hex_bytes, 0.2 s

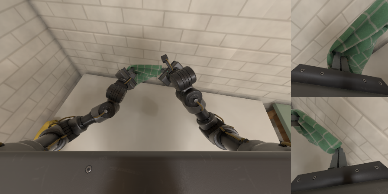R 100 422 445, -19 56 81, 66 -54 53, 2. L -73 450 480, 30 17 94, 54 78 -32, 2. Base. Head 0 57. Camera 1572, 0 84 54, 100 0 0

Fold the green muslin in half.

7837C480B85B81F7EEFFF88976F7B37AC83E954FF5800800800800800
